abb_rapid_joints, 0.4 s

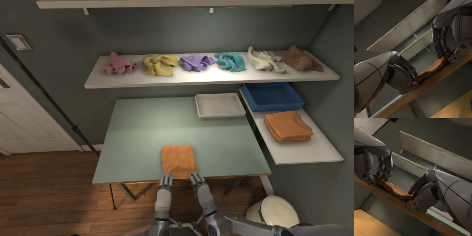R joints 3 28 -71 65 -116 -68 156, 399 -96 819, 82 29 -50, 49 10 86, 17, tips 16 33 134, 25 65 135, 7 66 135, -11 66 131. L joints 6 16 -80 59 -101 -79 136, 400 21 820, 87 -7 -50, -49 11 -87, 18, tips 16 -33 134, 25 -67 135, 6 -68 136, -11 -65 132. Torso joints 929. Base. Camera 130 -5 1624, 65 -4 -76, -6 -100 0
T_ROB_R: MoveAbsJ [2.5,28.4,-70.5,65.3,-115.9,-67.6,155.5], vmax, fine, tool0;
T_ROB_R: g_MoveTo 16.7;
T_ROB_R: Set_thumb [15.6,32.6,134.0];
T_ROB_R: Set_index [24.8,65.5,135.5];
T_ROB_R: Set_middle [6.6,65.6,135.3];
T_ROB_R: Set_ring [-11.4,65.7,131.3];
T_ROB_L: MoveAbsJ [5.8,15.6,-79.9,58.5,-100.5,-79.2,135.6], vmax, fine, tool0;
T_ROB_L: g_MoveTo 17.9;
T_ROB_L: Set_thumb [15.7,-33.1,134.3];
T_ROB_L: Set_index [24.7,-66.7,135.4];
T_ROB_L: Set_middle [6.3,-67.7,135.6];
T_ROB_L: Set_ring [-11.4,-65.0,131.7];
Set_torso [928.8];
Set_base [0.0,0.0,0.0];

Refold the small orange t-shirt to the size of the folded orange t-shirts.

T_ROB_R: MoveAbsJ [2.5,28.2,-70.7,64.5,-116.1,-68.0,156.0], vmax, fine, tool0;
T_ROB_R: g_MoveTo 3.1;
T_ROB_R: Set_thumb [17.0,38.8,134.0];
T_ROB_R: Set_index [24.9,56.4,135.6];
T_ROB_R: Set_middle [6.6,57.5,135.4];
T_ROB_R: Set_ring [-11.4,57.5,131.4];
T_ROB_L: MoveAbsJ [5.7,15.5,-80.0,57.9,-100.7,-79.4,136.1], vmax, fine, tool0;
T_ROB_L: g_MoveTo 0.0;
T_ROB_L: Set_thumb [17.1,-41.0,134.4];
T_ROB_L: Set_index [24.8,-56.9,135.7];
T_ROB_L: Set_middle [6.3,-57.6,135.8];
T_ROB_L: Set_ring [-11.4,-54.9,131.8];
